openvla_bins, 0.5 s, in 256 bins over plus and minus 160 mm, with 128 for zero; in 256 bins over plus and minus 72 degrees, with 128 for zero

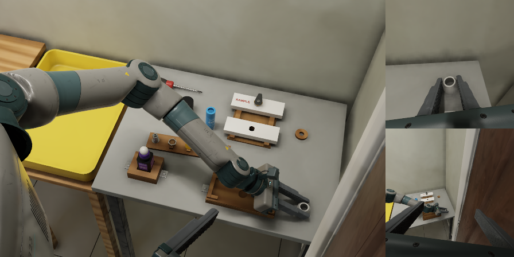R 77 158 630, 47 -24 85, 79 54 -29, 128. L 315 226 1388, 81 44 40, -13 79 -60, 35. Base. Camera 1260, 1 -61 -80

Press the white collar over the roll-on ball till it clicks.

128 128 128 128 128 128 255 96 94 100 128 127 127 50 128 128 128
